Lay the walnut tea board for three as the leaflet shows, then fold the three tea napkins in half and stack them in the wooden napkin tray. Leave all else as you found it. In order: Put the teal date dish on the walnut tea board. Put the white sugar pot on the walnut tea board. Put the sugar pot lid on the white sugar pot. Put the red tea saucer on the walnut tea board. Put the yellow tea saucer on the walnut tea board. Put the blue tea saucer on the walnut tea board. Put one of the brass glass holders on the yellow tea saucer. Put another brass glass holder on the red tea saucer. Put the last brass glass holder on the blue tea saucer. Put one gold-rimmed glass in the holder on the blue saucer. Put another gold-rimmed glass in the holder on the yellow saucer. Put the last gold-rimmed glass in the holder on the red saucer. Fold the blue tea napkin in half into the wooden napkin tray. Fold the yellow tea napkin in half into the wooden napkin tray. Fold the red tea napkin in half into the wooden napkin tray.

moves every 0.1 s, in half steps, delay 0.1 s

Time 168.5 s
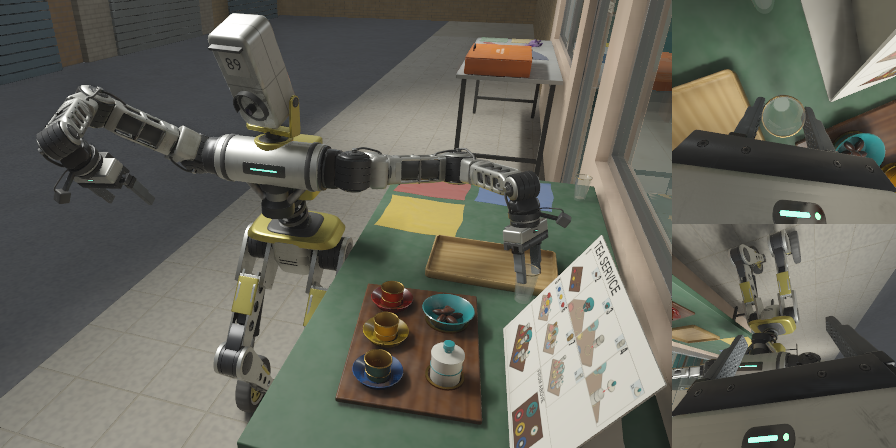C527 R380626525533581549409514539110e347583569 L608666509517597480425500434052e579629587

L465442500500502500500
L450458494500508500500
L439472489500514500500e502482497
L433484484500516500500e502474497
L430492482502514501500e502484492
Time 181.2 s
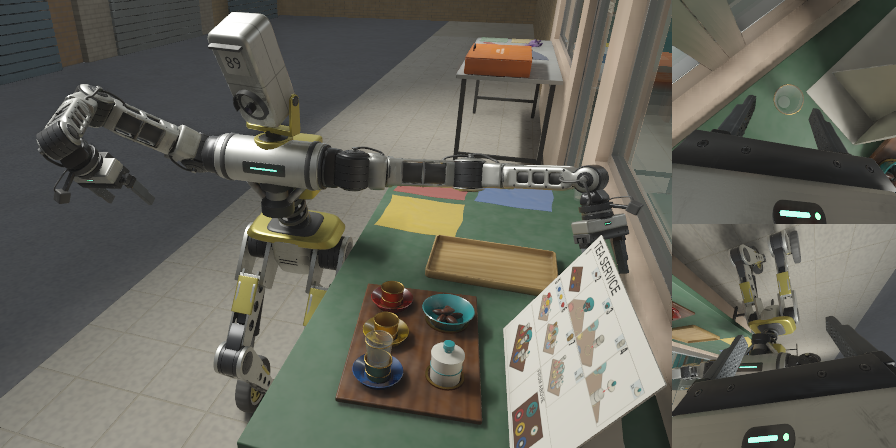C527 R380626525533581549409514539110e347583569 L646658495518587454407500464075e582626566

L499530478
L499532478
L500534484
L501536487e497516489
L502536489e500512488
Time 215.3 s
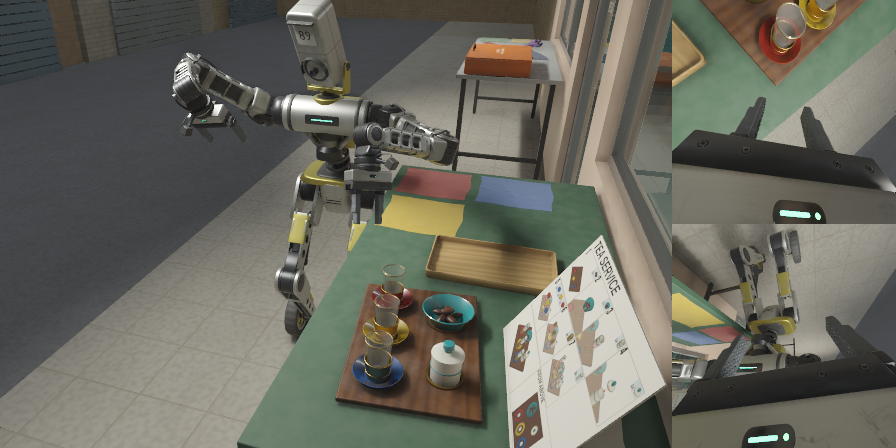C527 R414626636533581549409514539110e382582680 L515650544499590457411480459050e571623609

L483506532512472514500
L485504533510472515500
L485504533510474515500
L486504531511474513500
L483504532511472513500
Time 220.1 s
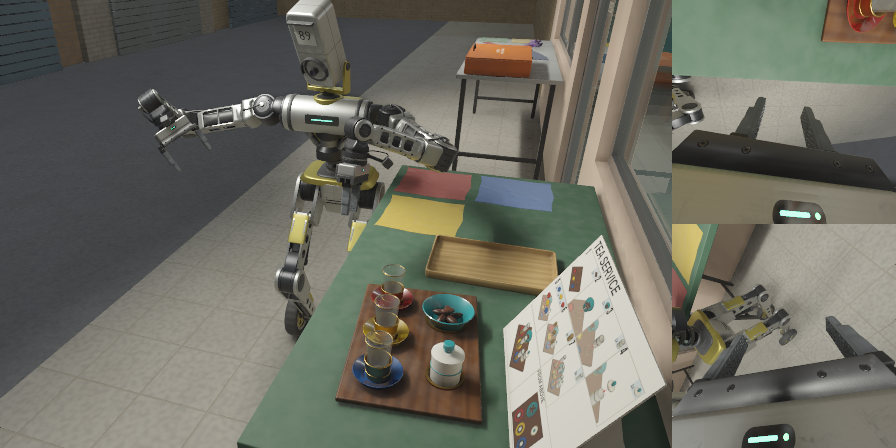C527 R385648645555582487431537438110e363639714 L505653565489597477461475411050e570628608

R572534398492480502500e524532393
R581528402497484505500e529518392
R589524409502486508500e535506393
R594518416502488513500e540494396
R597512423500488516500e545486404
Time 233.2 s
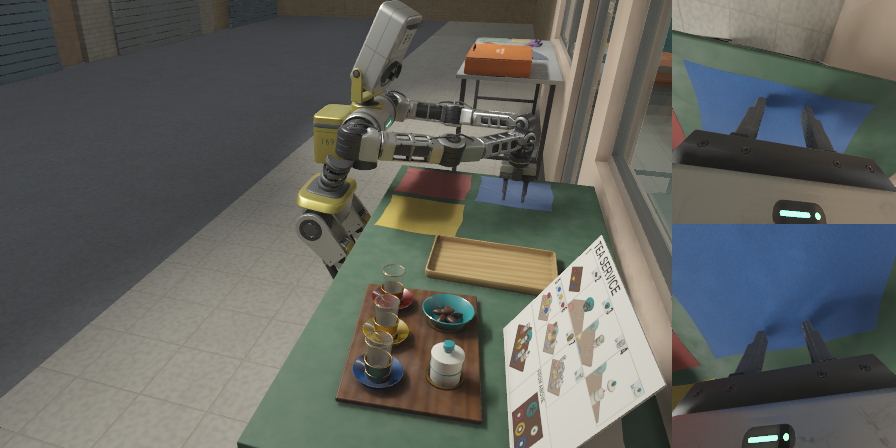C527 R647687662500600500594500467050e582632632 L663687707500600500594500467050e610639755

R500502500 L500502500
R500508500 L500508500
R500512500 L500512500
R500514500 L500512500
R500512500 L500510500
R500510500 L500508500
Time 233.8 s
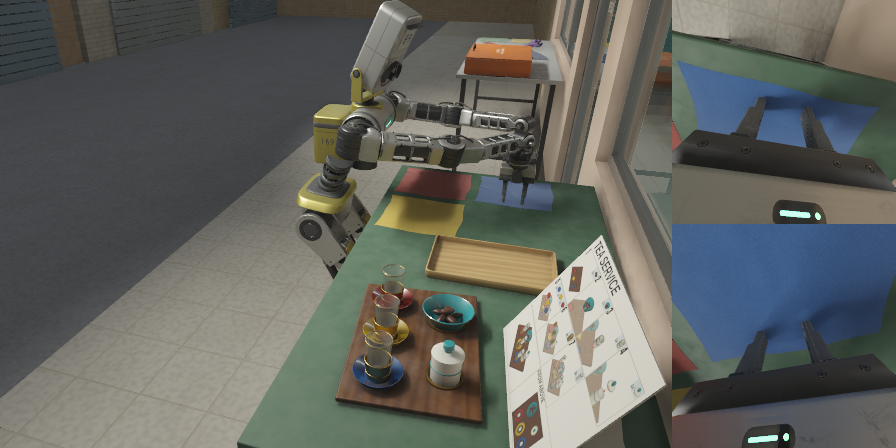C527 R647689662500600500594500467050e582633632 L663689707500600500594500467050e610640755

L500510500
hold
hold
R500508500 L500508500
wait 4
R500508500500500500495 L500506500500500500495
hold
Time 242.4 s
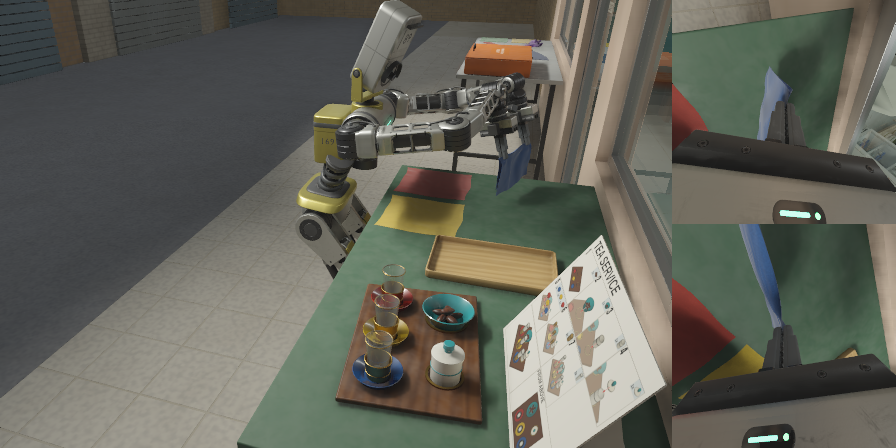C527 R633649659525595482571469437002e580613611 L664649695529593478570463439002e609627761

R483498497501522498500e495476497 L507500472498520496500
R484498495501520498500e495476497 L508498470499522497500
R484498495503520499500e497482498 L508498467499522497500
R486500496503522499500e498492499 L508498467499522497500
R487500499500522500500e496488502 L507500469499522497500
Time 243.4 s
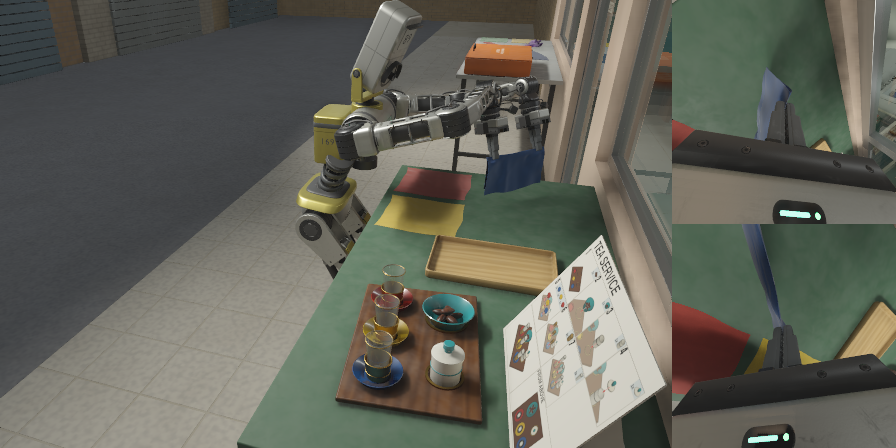C527 R625648658518595476539470413002e578603610 L668648677521591464538459417002e613627749

R493500500501520498500e496478507 L506498466499522497500
R493498500502522501500 L506498466499522497500
R496498500503522499500 L504500465498522499500
R496500500503522499500 L504500465500522500500
R496500500501520498500 L504500470501520498500
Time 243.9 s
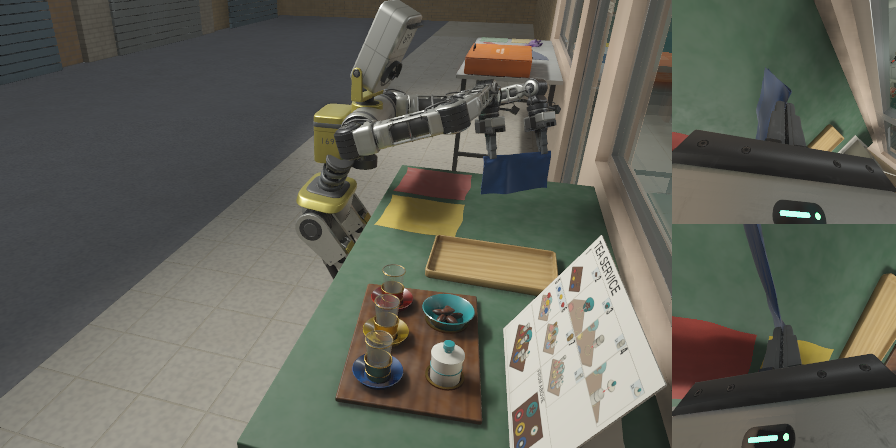C527 R624648658514596474520472406002e577601611 L669648668514590460520457412002e615625739

R497500501501518498500 L502500473501516498500
R499500502502514501500 L502500478498512499500
R500500500502508501500 L500500484498510499500
R500500500500504500500 L502500492500506500500
hold
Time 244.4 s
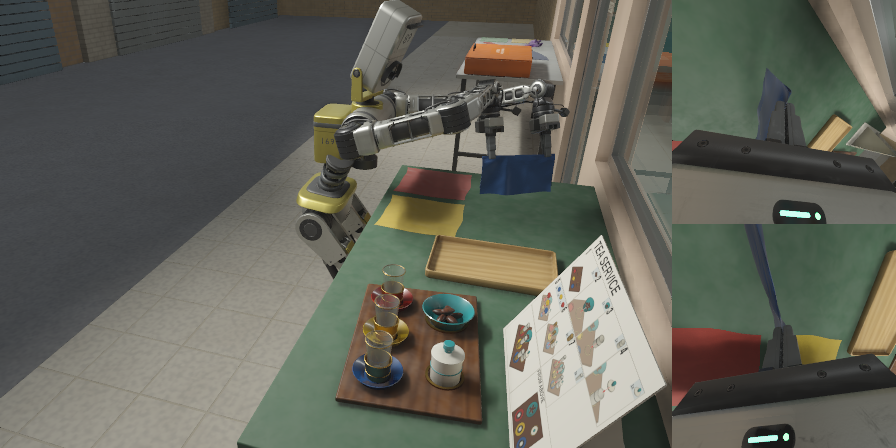C527 R623648658511596474508473404002e578601612 L670648662509590458508457410002e615623731

hold
hold
hold
hold
hold
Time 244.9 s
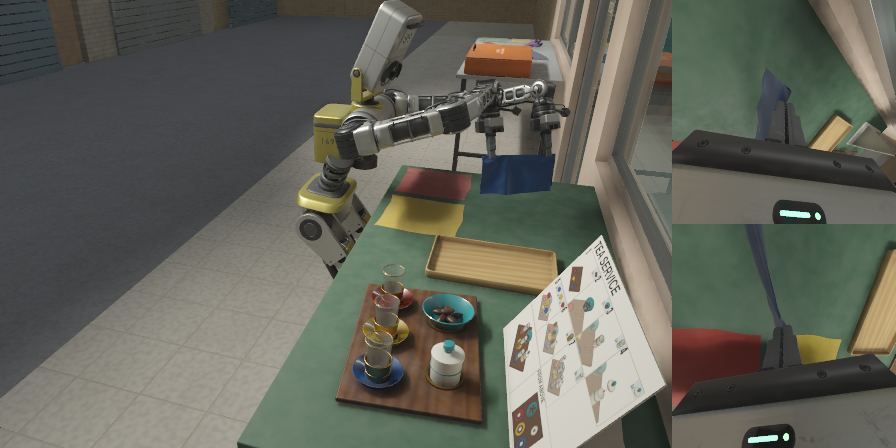C527 R623648658511596473508472404002e578601612 L670648662509590458508458410002e615623731

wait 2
B496500500
B488500500
B477500500
B466500500
L497498501 B456500500
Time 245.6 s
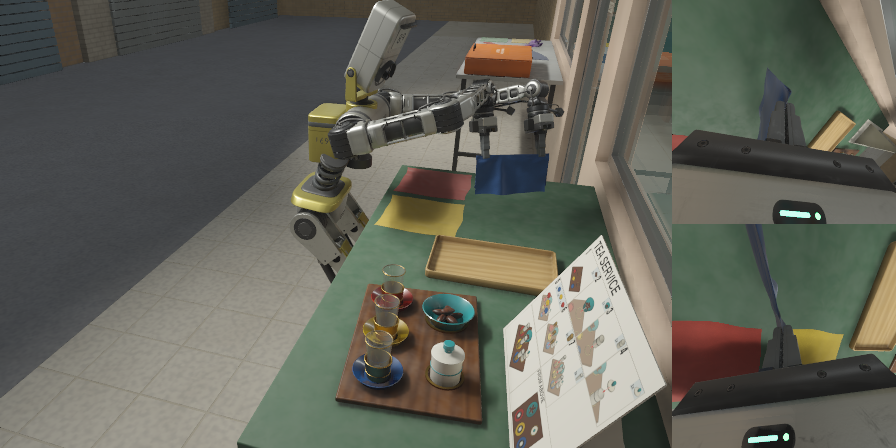C527 R617648660510596473508473404002e573601614 L664648664509590458508458410002e610623732

B449500500
B443500500
B438500500
B435500500
B434500500
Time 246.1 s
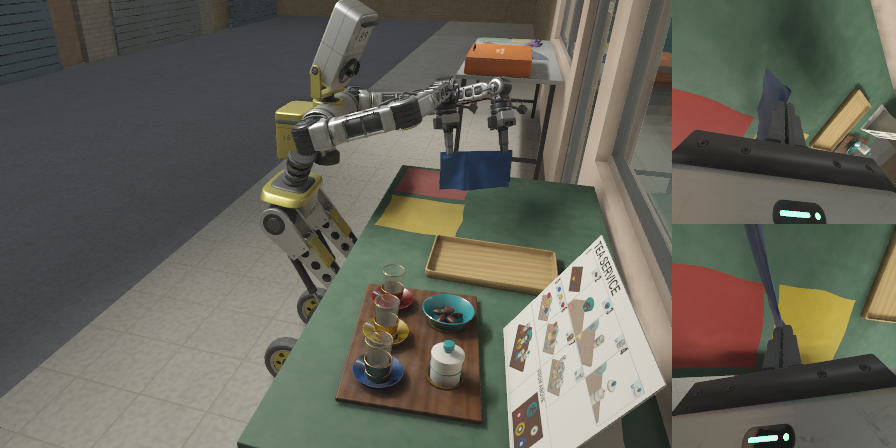C527 R587648669511596473508472404002e545601622 L634648673509590458508458410002e583623741

B435500499
B438500499
B443500500
B450500500
B457500500
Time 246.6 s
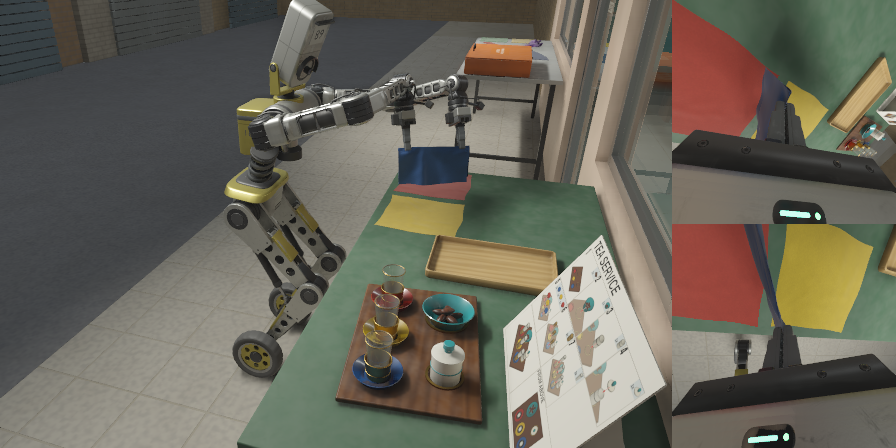C527 R554648679511596473508472404002e512601632 L601648683509590458508458410002e549623751

B466500500
B476500500
B487500500
B497500498
B501500492
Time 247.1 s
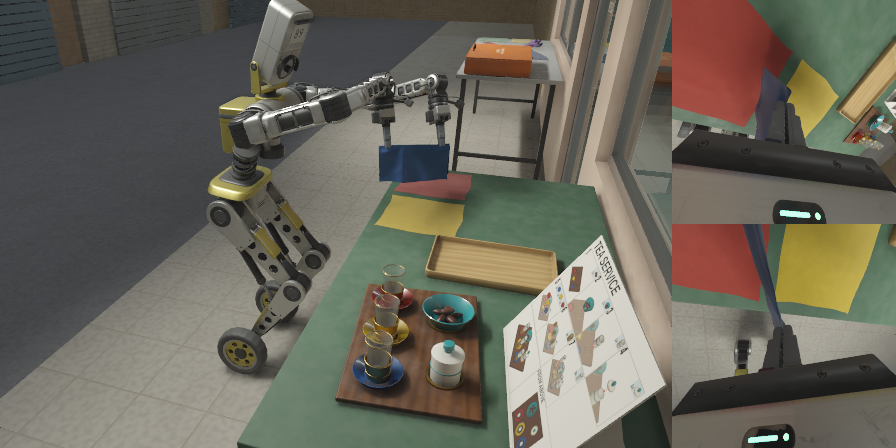C527 R541648683511596473508472404002e496601637 L588648687509590458508457410002e533623756

B501500483
B500500473
R498500499 L499498497 B499500463
B499500454
R499500497 L499500497 B500500447
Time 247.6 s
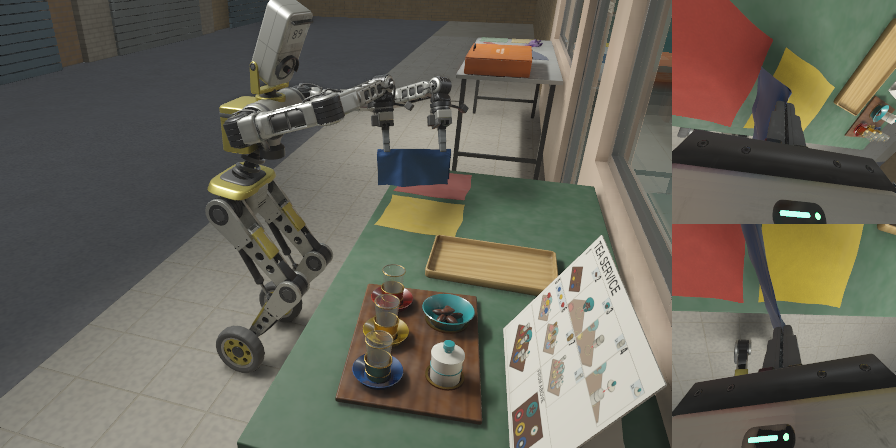C527 R538648672508596472498472404002e490601632 L585648671505590457499457409002e537623747

B500500440
B500500434
L498500499 B500500429
R498500499500502500500 B500500425
B500500422
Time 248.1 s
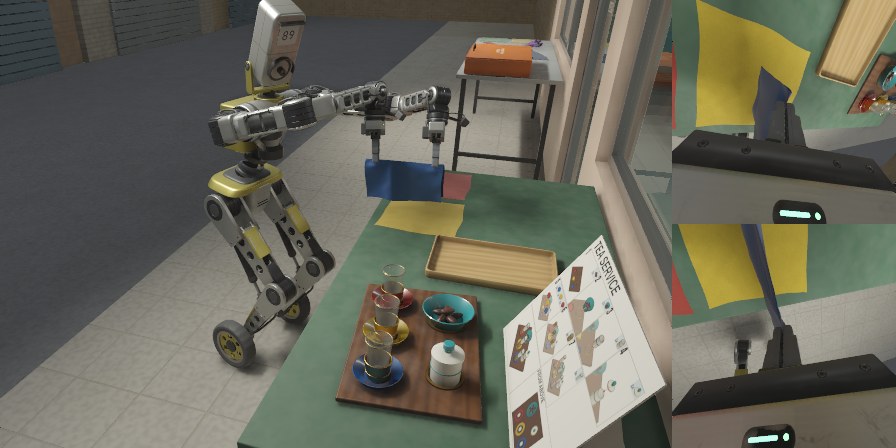C527 R526648646501596471475473407002e471601620 L571648634494590458477458413002e543623721

B500500421
B500500420
B500500421
B500500424
B500500428
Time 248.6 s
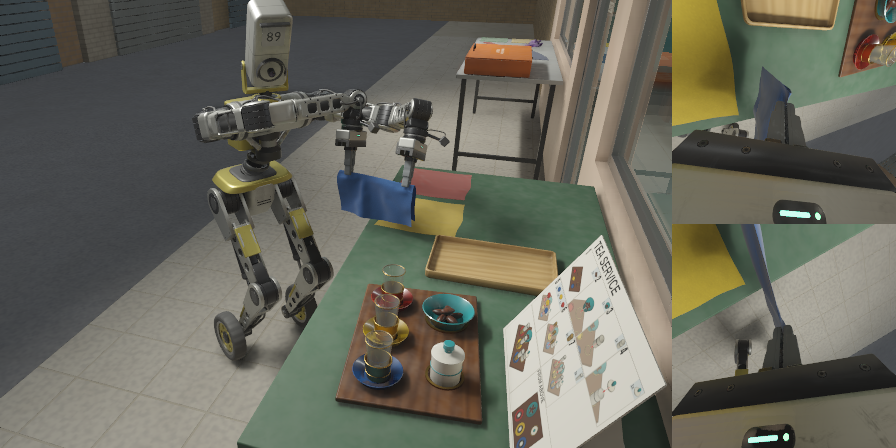C527 R503648620492596473447473420002e442601612 L543648595482590462451458424002e542623686

B500500432
B500500438
B500500444
B500500452
R502500501 B500500460
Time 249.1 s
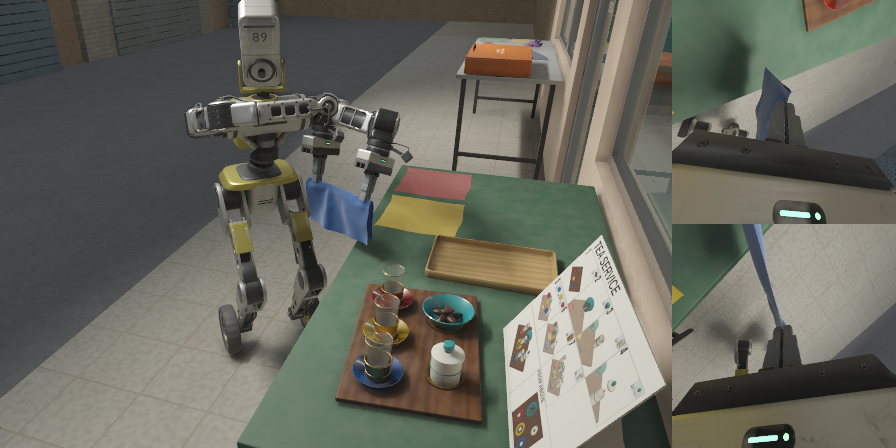C527 R480648605486596475430473435002e418601612 L512648571473590467434458438002e533623659

L503500499 B500500469
L504500500 B500500479
R502500501 B500500489
L503500502 B502500498
B508500507
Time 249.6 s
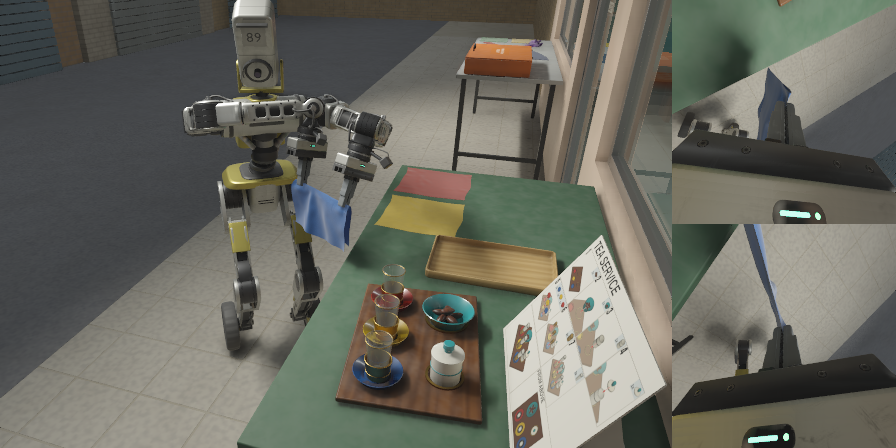C527 R471648601484596476424473441002e408601614 L500648565470590469429458444002e528623649

B518500517
R501500498500500500500 B528500526
R503500499 B538501534
L503500499 B546502541
B553502547
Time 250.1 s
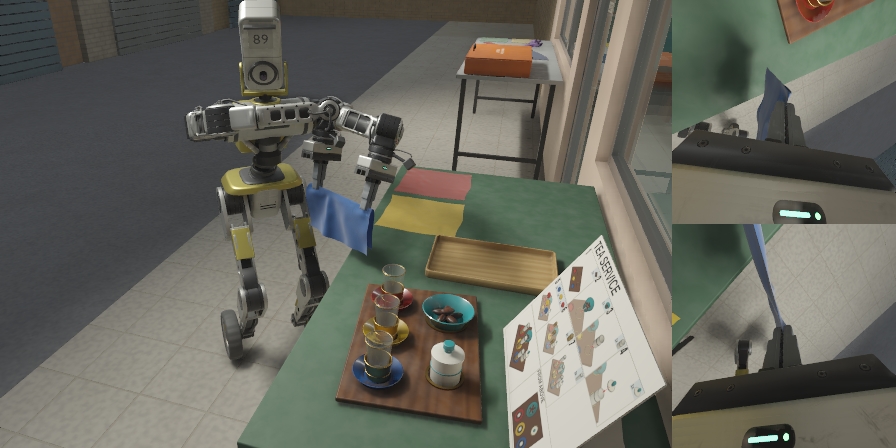C527 R485648592486596475430472434002e419601602 L518648559473590467435458437002e536623645

R500502500500498500500 B558503552
R500502500 B563503556
L502502501 B565504559
B567504561
L502500501 B566504561
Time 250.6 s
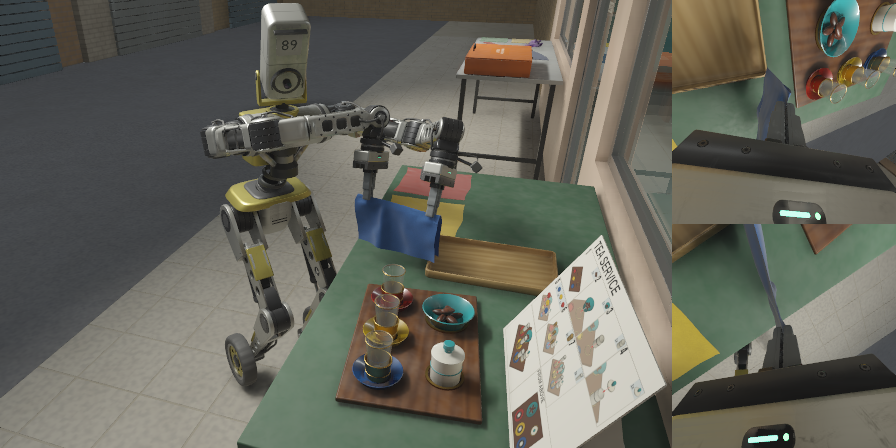C527 R522648575492596472446473421002e453601571 L561648549481590462449458425002e559623638

B565503559
B561503555
B557503551
B550503546
B543502539
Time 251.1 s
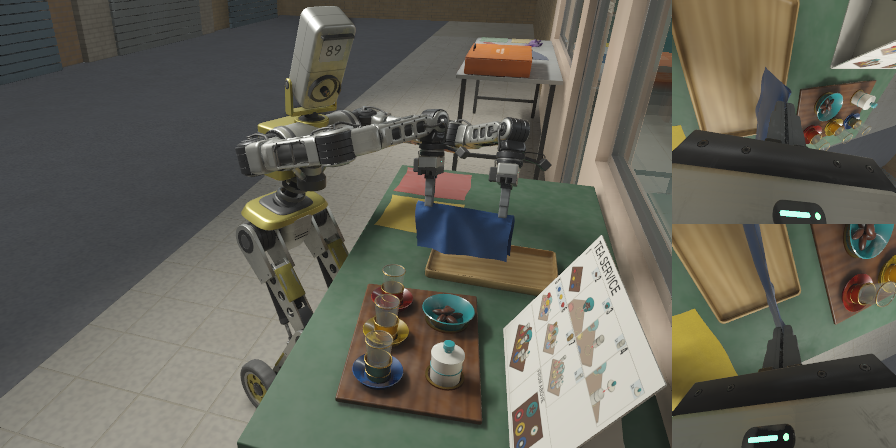C527 R561648566498596471464472411002e496601547 L605648549489590459466457416002e584623635

B535501532
L498498499 B526500523
L498500499 B516500514
R496498500500502500500 L497498498 B506500506
hold
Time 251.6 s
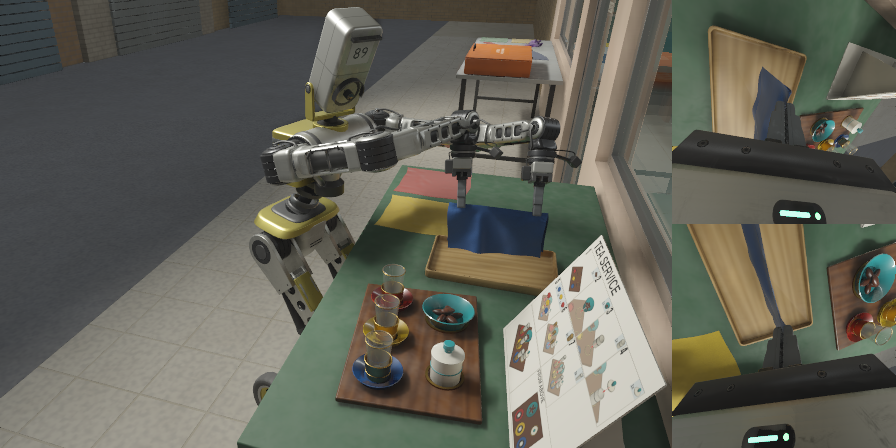C527 R579648565501596471472472408002e519601539 L624648552493590458474458413002e597623636

R500500500500500500500 L500500500 B496501496
B492503492
B492503493
hold
hold
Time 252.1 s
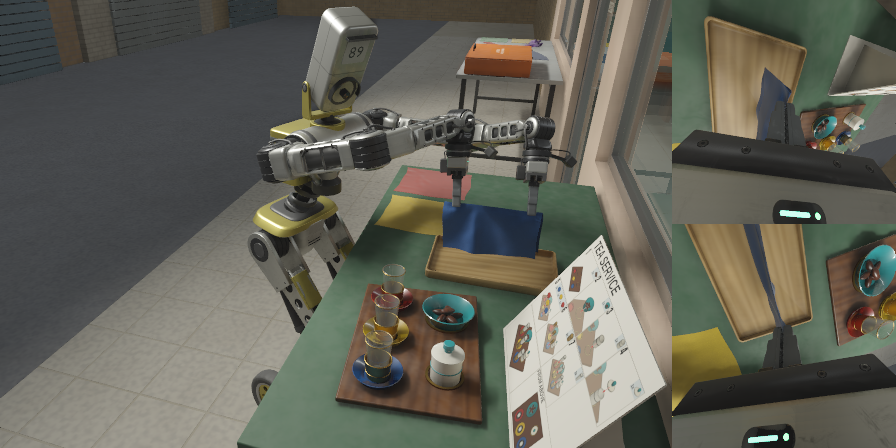C527 R575648566500596471471472408002e516601541 L620648552493590458473458414002e596623637

hold
hold
hold
hold
hold
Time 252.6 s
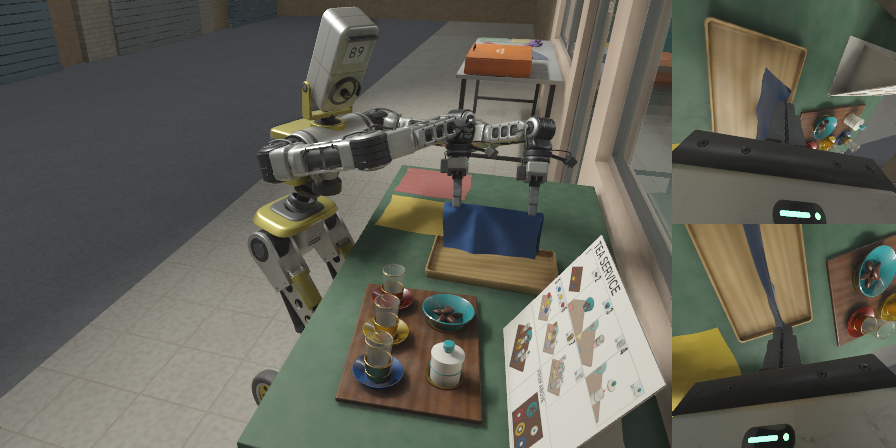C527 R576648566500596471471472408002e516601541 L621648552492590458473458414002e596623637

hold
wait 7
B498500498
B495500496
B494500495
B496500496
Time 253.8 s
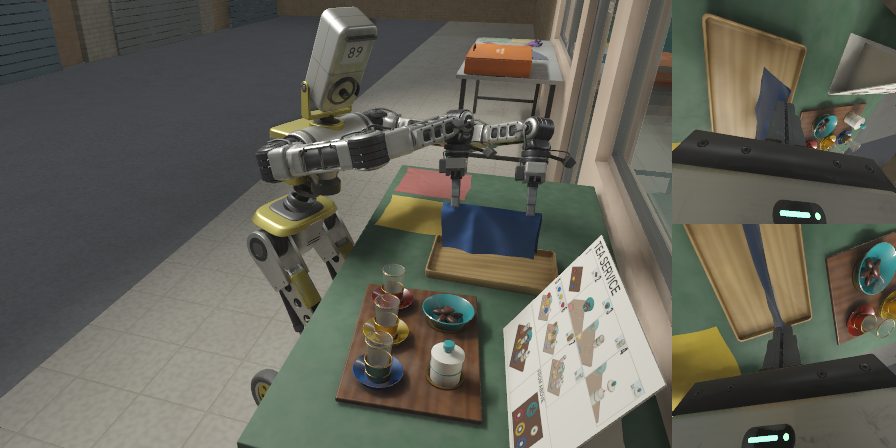C527 R574648566500596471470472409002e515601541 L619648552492590458472458414002e595623637

B502500502
L502502501
R503502502 L503502502
R499500502
R498498499 L498498499
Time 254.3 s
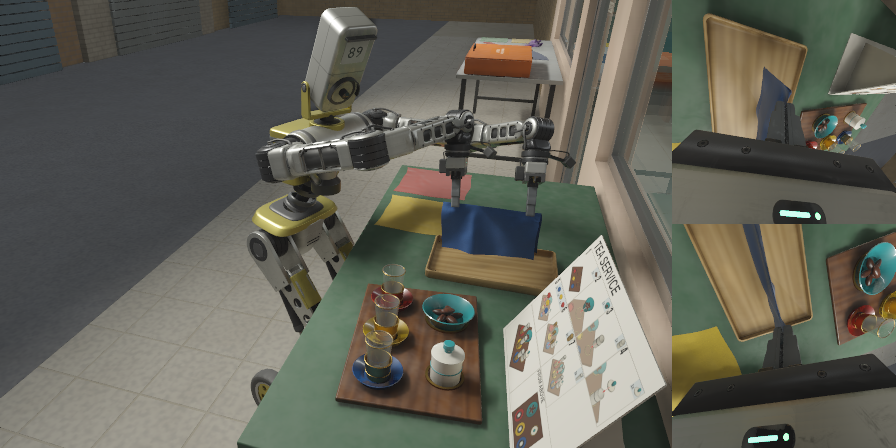C527 R575648566500596471470472409002e515601542 L619648552492590458472458414002e595623637

hold
hold
hold
hold
hold
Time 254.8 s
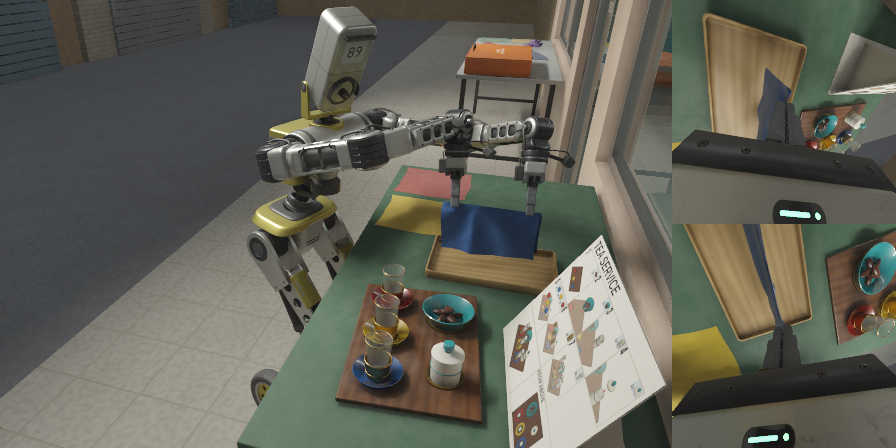C527 R575648566500596471470472409002e515601542 L619648552492590458472458414002e595623637

hold
hold
hold
hold
hold
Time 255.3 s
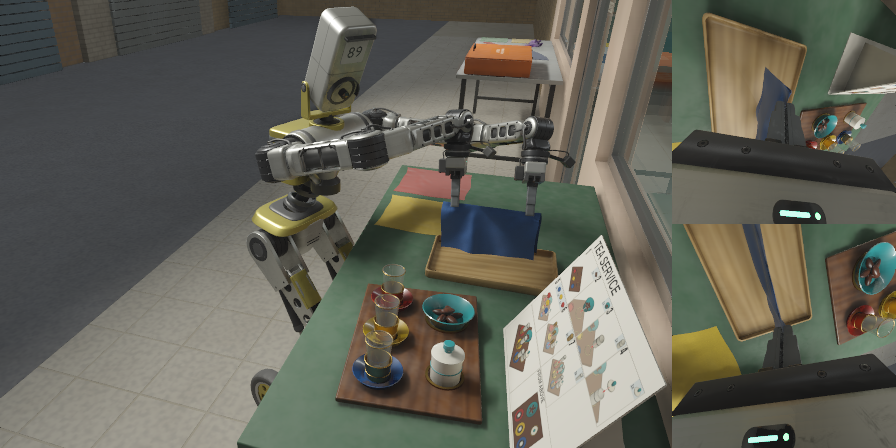C527 R575648566500596471470472409002e515601542 L619648552492590458472458414002e595623637

hold
hold
hold
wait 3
R498500496 L499500495
R496500491500498500500 L499500490
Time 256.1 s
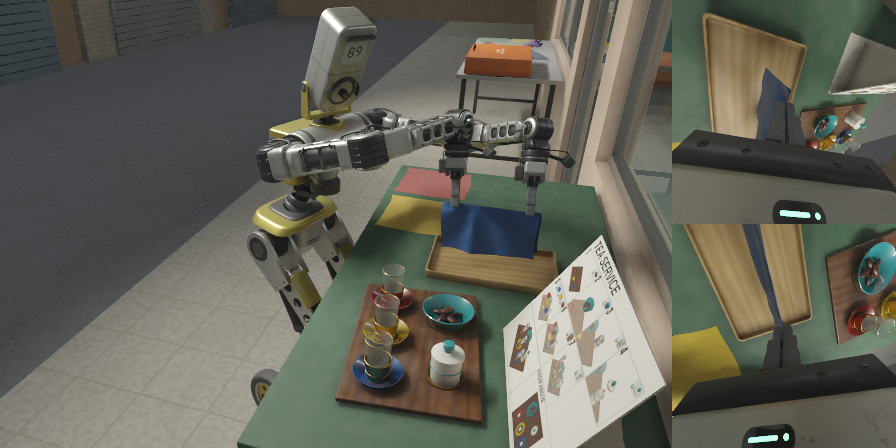C527 R575648566500596471470472409002e515601542 L619648552492590458472458414002e595623637

R497500485 L497500485498498499500
R497500482 L497500482496498500500
R496502479 L497500477496498500500
R495502476 L496502475
R495502474 L495502474497500498500
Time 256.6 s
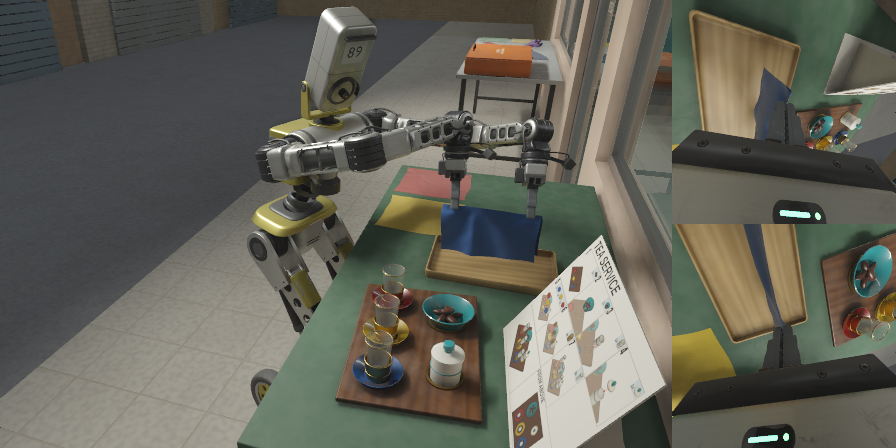C527 R574648562500596471471473408002e513602539 L618648548493589456473456415002e594623634

R495502474 L495502474495500497500
R496502475 L496502475497498498500
R496502475 L496502475496498500500
R496504475 L496502475
R495504476 L496504475497498498500
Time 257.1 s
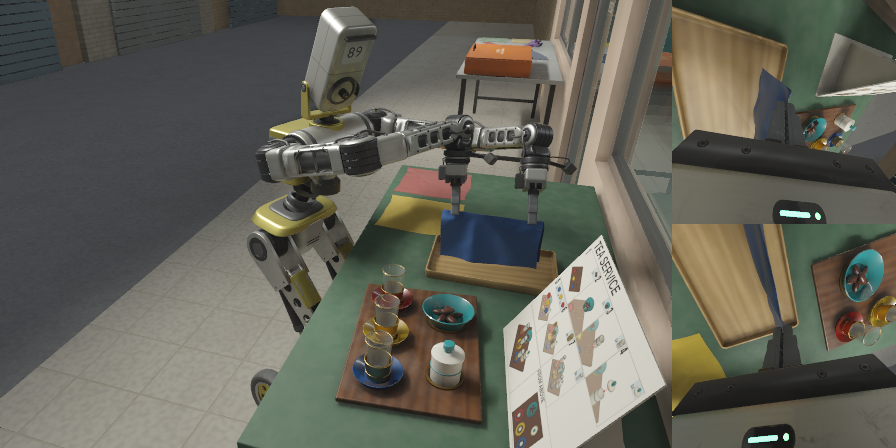C527 R573649555500596471471473408002e510602535 L617649540494588453473453416002e591622629

R495506476 L496506475497498498500
R496506475 L498506476497498498500
R498508476 L498508476497500498500
R497512477500502500500 L497510477497500498500
R499516483 L499516483
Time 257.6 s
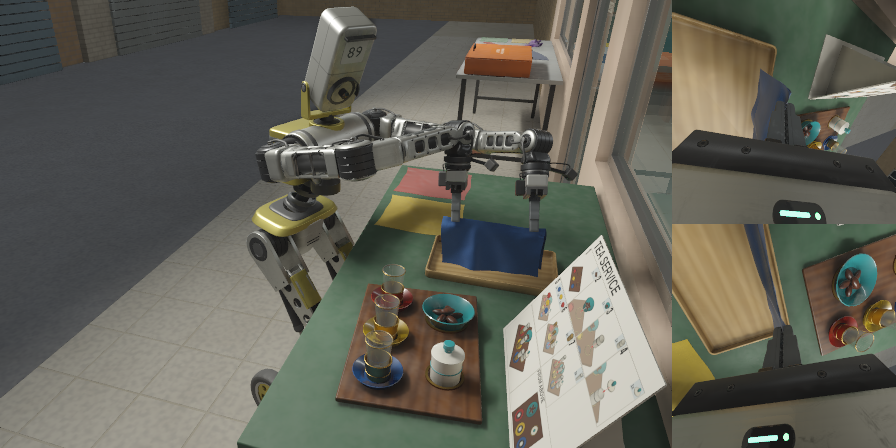C527 R572651548500596471471473408002e507604531 L616651534496587450473451417002e588622623

R499520490 L500520488497498501500
R500522500 L503522499
R504522509502500501500 L504522509502500501500
R505520515e509504508 L505522515
R504520516502500501500 L504520516503502499500
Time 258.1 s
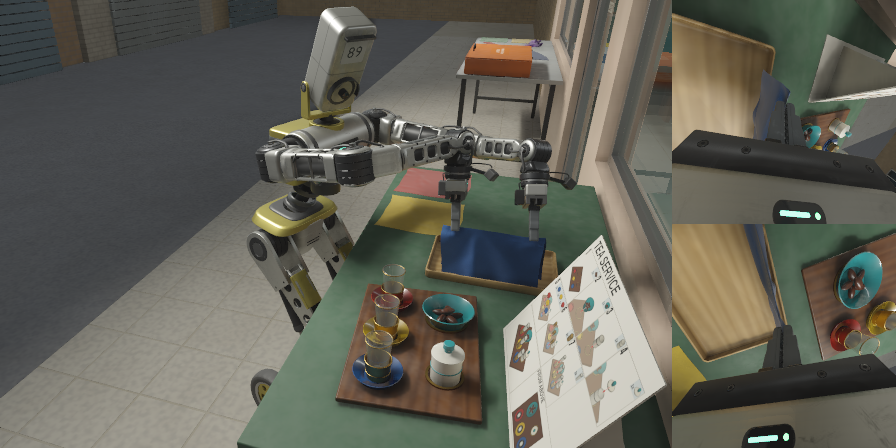C527 R572656546500596472470473408002e507607530 L616656532496586449474450417002e587624623

R504518516 L504520516
R505520515502500501500 L504520516503500502500
R505520515 L505520515503500502500
R504520516 L507520516503500499500
R506518517502500501500 L506520517503500499500
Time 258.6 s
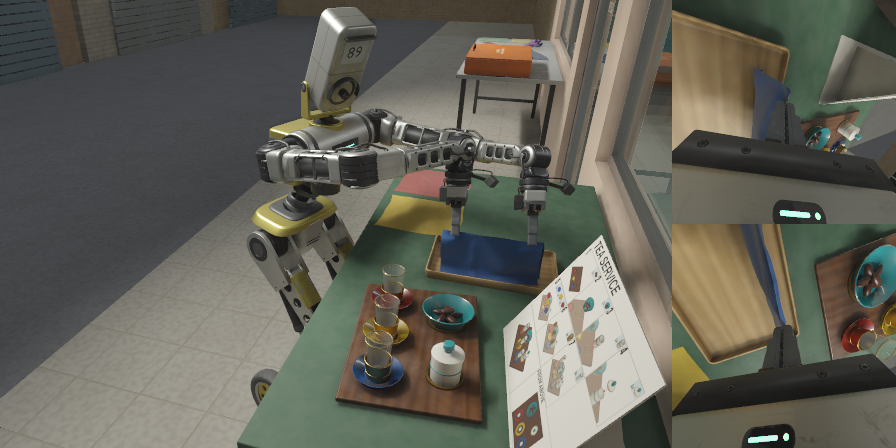C527 R573662551499596473470474408002e510609532 L618661536495587452473452416002e590628626

R506518517 L506518517504500500500
R506518517 L506518517504500500500
R506518517 L504518516504502500500
R505518519499500502500 L506518517504500500500
R505518519 L506518517504500500500
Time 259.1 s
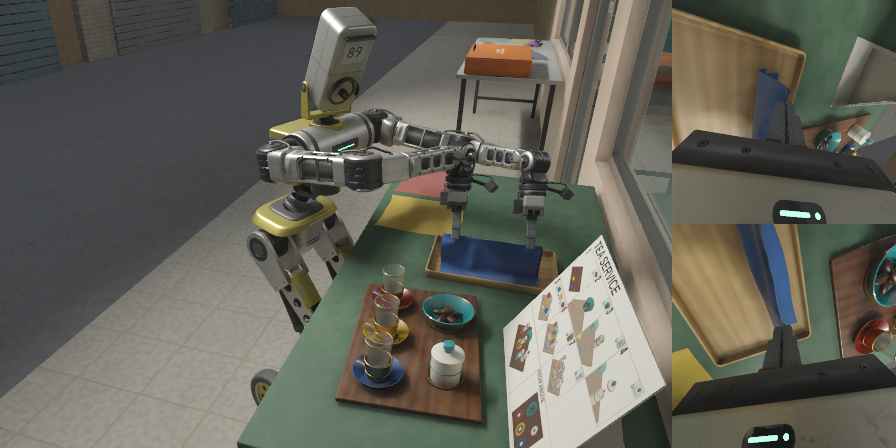C527 R575667555498596474470474408002e513612534 L619667541495589455472455415002e591631630

R505516515 L506516517504500498500
R504514514502500501500 L505512515504500498500
R503510511 L505510512
R504506509 L502508508502500501500
L501504503502500501500
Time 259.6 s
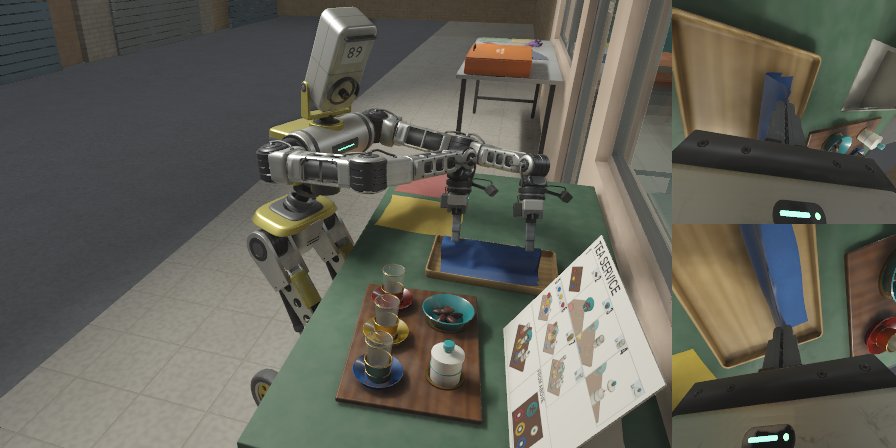C527 R576671560497596474470474408002e515614537 L621671545496591458472459413002e593633633

hold
hold
hold
hold
R501504503 L501502503
R500508507500502500500 L502506508503502499500
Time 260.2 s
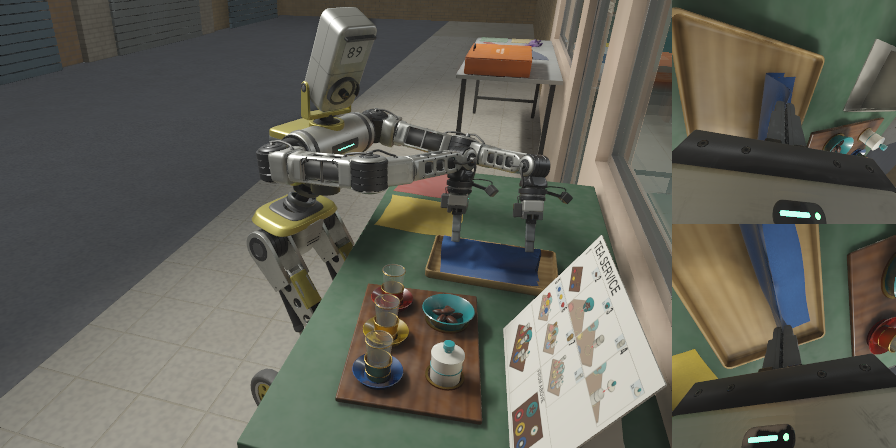C527 R576671560497596474470474408002e516614538 L621671546496591459472459413002e593633633

R503512511 L505512512
R505514512 L506514513503500499500
R505516515502500501500 L507516516505500499500
R506516517 L506516517505500499500
R507518520502500501500 L505518519504500500500
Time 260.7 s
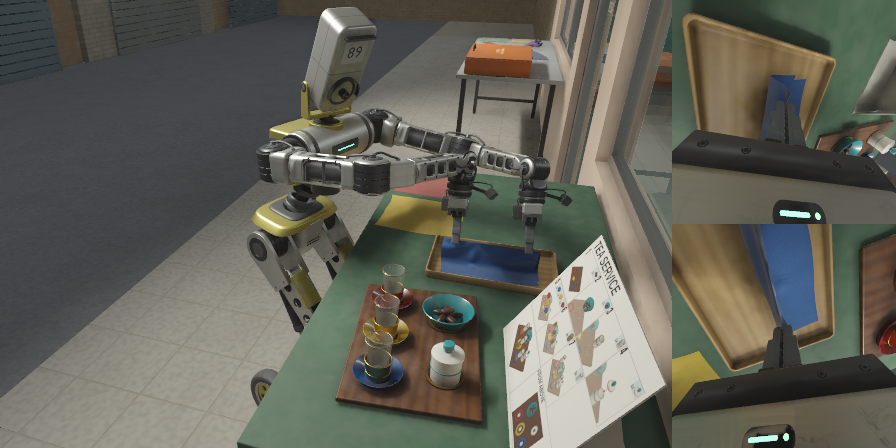C527 R577675564496597474470475408002e517616540 L622675549496592462471463412002e593634634

R505518519 L505518519504500500500
R505518519 L506518517507500500500
R506518517502500501500e510504515 L508518518507500500500
R506518517 L506518517504500500500
R506518517 L506518517504500500500
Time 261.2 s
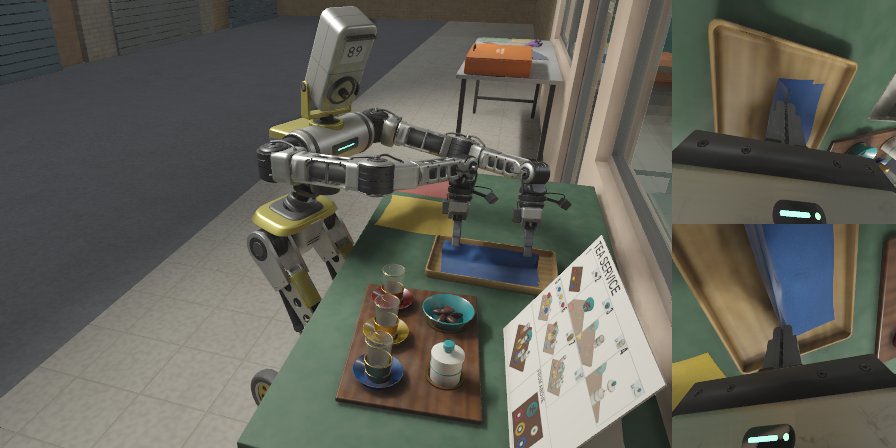C527 R579680569496597475470475408002e520619544 L624679554496594467471467410002e594635637

R506518517502500501500 L506518517505500499500
R506516517 L506518517505500499500
R506516517 L506518517504500500500
R505516515499500502500 L505516515504500500500
R503512511 L505512512
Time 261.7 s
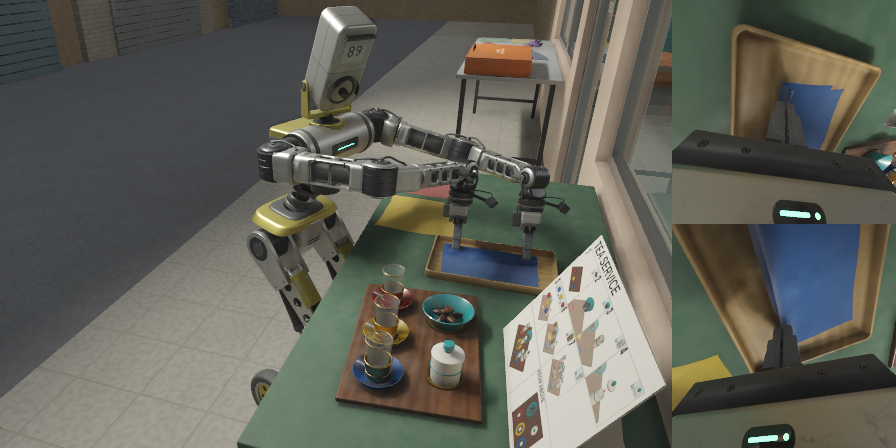C527 R581685573495597476470476408002e523622548 L625684559496596471471471409002e595637639

R502508508 L504506509503500499500
hold
R500500500502500501500 L500502500
hold
hold
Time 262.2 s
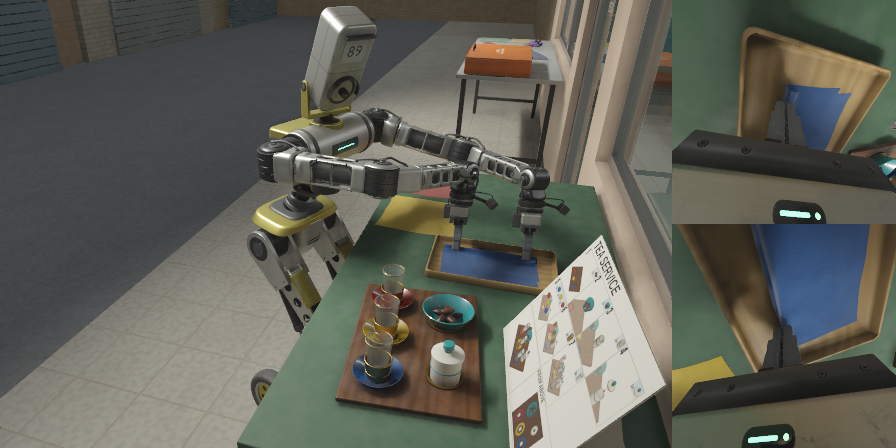C527 R581686575494597476470476408002e524623550 L626686560496596472470472409002e595637640

hold
hold
R500500500500500500516 L500500500500500500516
hold
hold
hold
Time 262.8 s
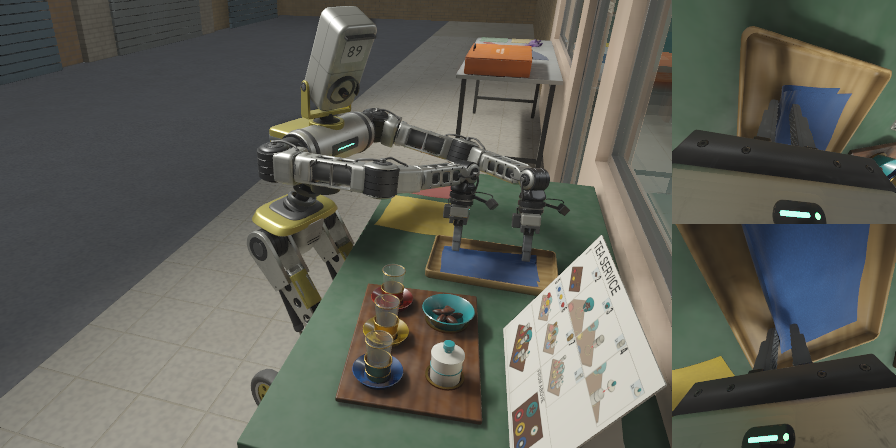C527 R581686575494597476470476408018e524623550 L626686560496596472470472409018e595637640

R500500500500500500504 L500500500500500500504
L500498500
R501498503 L502496501
R501494503 L501494503
R501492503 L501494503
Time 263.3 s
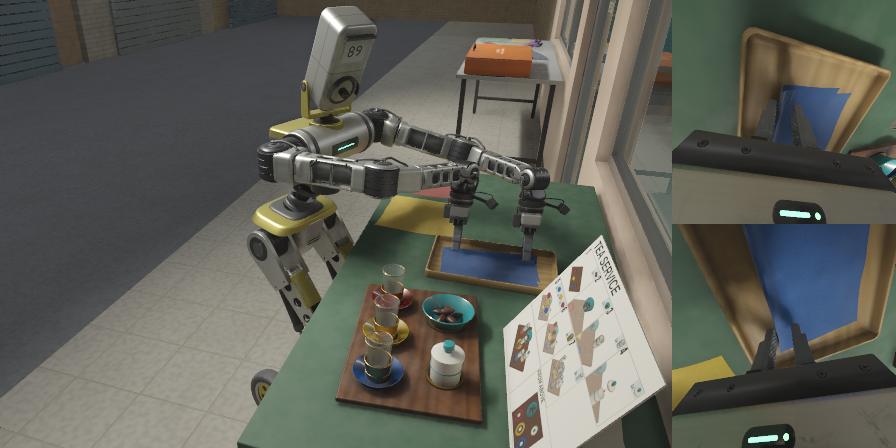C527 R581686575494597476470476408022e524623550 L626685561496596472470472409022e595637640

R501488503501500498500 L500490500
R501484503504500498500 L500484500503500499500
R500480500504500498500 L500480500506500497500
R499480497504500498500 L499478497509500496500
R499482495505500499500 L499480495508500498500
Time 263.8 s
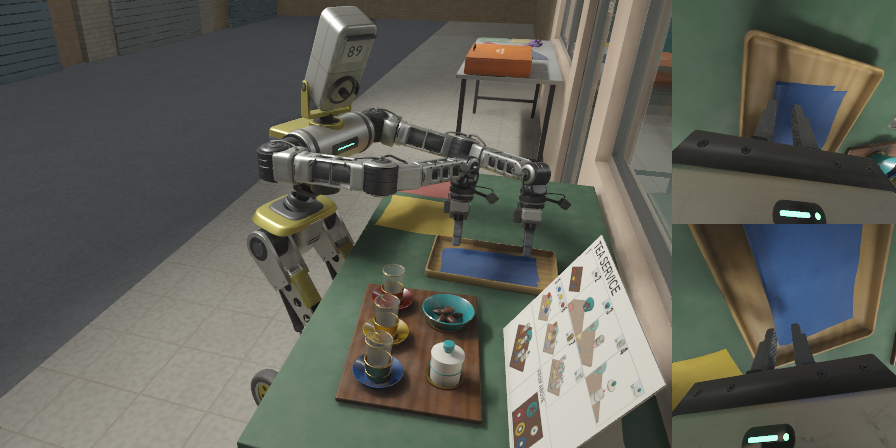C527 R581681575495598478469478407022e523621549 L626682561498597475470476408022e595635639

R498484492 L497486494505500499500
R499490495503500499500 L499492495
hold
L500500500
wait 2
R499500495 L498502496
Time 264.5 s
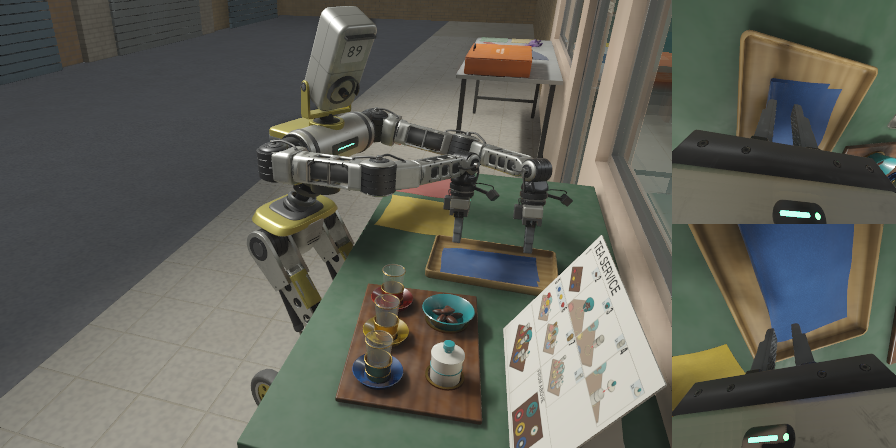C527 R581679574496598481469481407022e522620546 L625679560499598479470479407022e594632636

R499502490499498502500 L495502492
R497502485 L494502487497502501500
R497504482497500501500 L493504484
R496506479497500501500 L491506481496500502500
R499510478496500502500 L489510479
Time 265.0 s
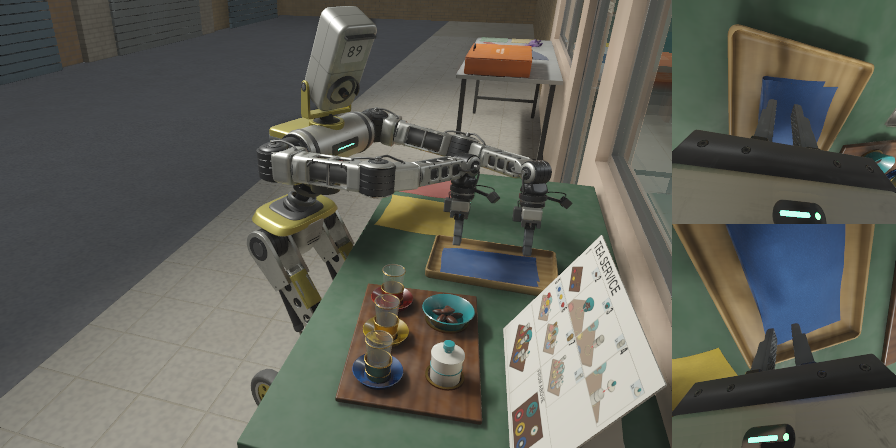C527 R580679571496598480470479407022e521620545 L624679557498597477469478408022e593633634

R499514478495500501500 L491514481497500501500
R500516481495500501500 L493516484497500501500
R501518487 L494516490497500501500
R501518491497500501500 L495516492497500501500
R501514494497500501500 L497514494
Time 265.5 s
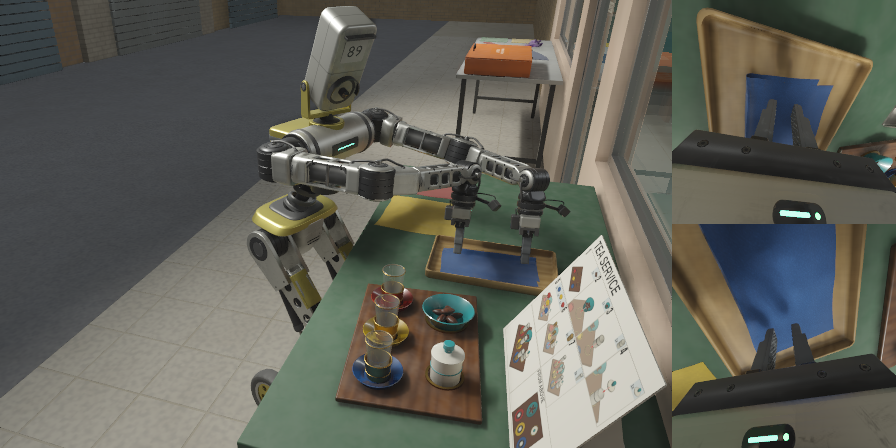C527 R580683566494597476470476408022e520622544 L622683552497597475470475408022e591634631

R502510497497500501500 L498510496
Re503494506 L498506499
hold
hold
hold
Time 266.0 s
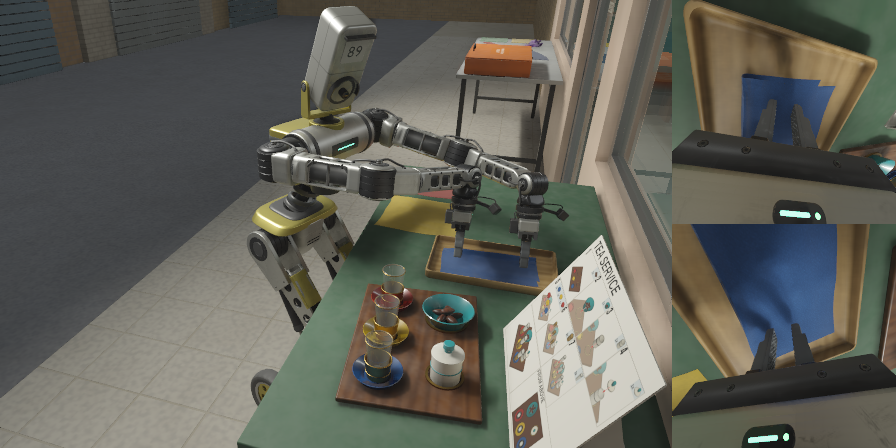C527 R580685565494597475470474408022e521622545 L621685552497597474470474408022e591636630

hold
R498502499
L500502500
L501504498
R500502500
R500504500 L500502500
R501504498 L500502500
